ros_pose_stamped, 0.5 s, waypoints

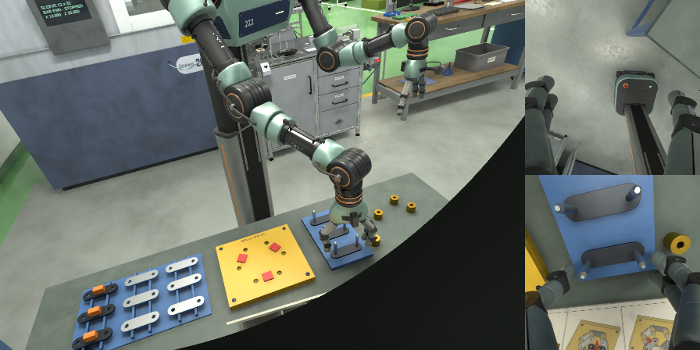R 575 -271 52, 0 1 -100, 62 78 0, 86, tips 0 -52 145, 12 51 147, -12 51 147. L 498 261 210, 0 0 -100, 0 -100 0, 126, tips 0 75 145, 12 -74 147, -12 -74 147. Base. Camera 843 -761 680, -61 54 -58, 73 67 -14
right_pose: {position: {x: 0.5751, y: -0.2714, z: 0.0519}, orientation: {x: -0.329, y: -0.944, z: -0.003, w: 0.000}}
right_gripper: {position: 0.0861}
right_thumb: {thumb_x: 0.0000, thumb_y: -0.0524, thumb_z: 0.1454}
right_index: {index_x: 0.0115, index_y: 0.0508, index_z: 0.1468}
right_middle: {middle_x: -0.0115, middle_y: 0.0508, middle_z: 0.1468}
left_pose: {position: {x: 0.4976, y: 0.2611, z: 0.2097}, orientation: {x: 1.000, y: 0.000, z: -0.001, w: 0.000}}
left_gripper: {position: 0.1261}
left_thumb: {thumb_x: 0.0000, thumb_y: 0.0751, thumb_z: 0.1454}
left_index: {index_x: 0.0115, index_y: -0.0741, index_z: 0.1465}
left_middle: {middle_x: -0.0115, middle_y: -0.0741, middle_z: 0.1465}
base: {forward: 0.0000, left: 0.0000, turn_left: 0.000}

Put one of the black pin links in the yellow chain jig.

right_pose: {position: {x: 0.5752, y: -0.2714, z: 0.0519}, orientation: {x: -0.325, y: -0.946, z: 0.001, w: -0.001}}
right_gripper: {position: 0.0612}
right_thumb: {thumb_x: 0.0000, thumb_y: -0.0384, thumb_z: 0.1454}
right_index: {index_x: 0.0115, index_y: 0.0398, index_z: 0.1469}
right_middle: {middle_x: -0.0115, middle_y: 0.0398, middle_z: 0.1469}
left_pose: {position: {x: 0.4974, y: 0.2604, z: 0.2099}, orientation: {x: 1.000, y: 0.000, z: -0.001, w: 0.000}}
base: {forward: -0.0001, left: -0.0003, turn_left: 0.000}
